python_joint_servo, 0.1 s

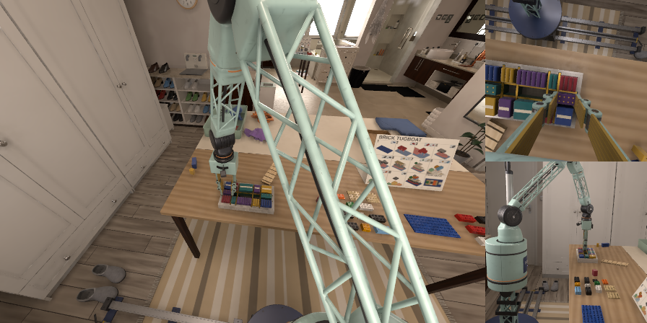R joints -33 42 116 0 22 -147, 601 375 69, 0 0 -100, 0 100 0, 45. Torso joints 147. Base. Camera 63 221 783, 73 10 -67, 13 -99 0
arm.servo_j([-0.581, 0.733, 2.028, 0.001, 0.383, -2.564])
arm.gripper.move(0.045)
torso.move(0.147)
base.move(0.000, 0.000, 0.000)

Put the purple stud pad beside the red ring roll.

arm.servo_j([-0.581, 0.740, 2.031, 0.002, 0.372, -2.565])
arm.gripper.move(0.035)
